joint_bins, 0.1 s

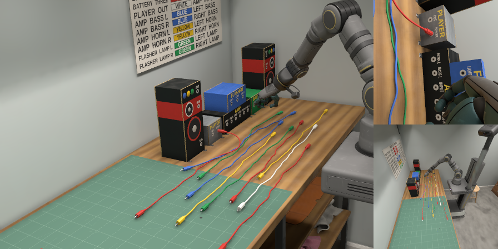R joints 27 35 -9 101 -94 -24 34, 533 -255 89, 21 -43 -88, 89 46 -2, 10, tips 15 23 91, 14 56 91, 6 37 62. Torso joints 547. Base. Camera -165 1252 664, 55 -76 -35, -83 -56 -7

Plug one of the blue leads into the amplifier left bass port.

128 130 127 128 147 135 118 33 128 128 128 128 128 128 128 128 128 128 128 128 128
